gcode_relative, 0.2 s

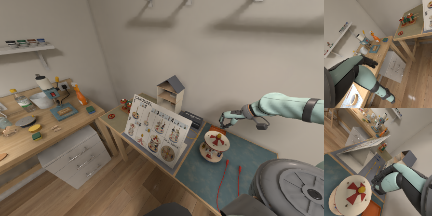R 300 -473 249, 0 0 -100, 89 46 0, 0, tips 14 38 103, 20 45 105, 5 42 105. L 422 413 325, 0 0 -100, -100 0 0, 81, tips 13 10 103, 18 -89 104, 3 -90 105. Base. Camera 97 -37 653, 71 -32 -63, -40 -91 2

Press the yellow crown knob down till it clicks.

T1 G91 G1 X-1.3 Y1.2 Z39.0 A0.0 B0.0 C0.0 S30.1
T1 M100 (thumb) -0.3 -13.7 0.5
T1 M100 (index) 0.3 10.7 0.1
T1 M100 (middle) 0.1 11.8 0.0
T2 G91 G1 X-1.2 Y0.8 Z0.1
